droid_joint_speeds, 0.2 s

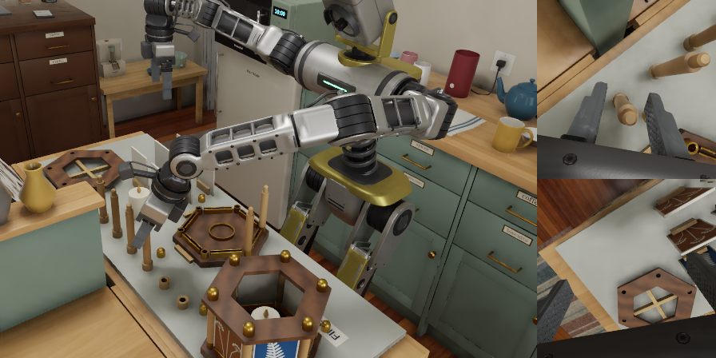R joints 131 76 -110 110 -74 104 -128, 363 -363 232, 0 0 -100, 30 96 0, 110. L joints 104 4 -128 52 -47 48 -17, 629 1 101, 27 -33 -90, -77 -64 0, 38. Torso joints 415. Base. Camera 1009 726 735, -60 -61 -52, -75 66 8

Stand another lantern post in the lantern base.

[0.00, 0.00, 0.00, 0.00, 0.00, 0.00, 0.00, 0.00, -0.04, -0.02, 0.00, -0.04, 0.00, -0.01, -0.01, 0.66, 0.000, 0.000, 0.000, 0.00]
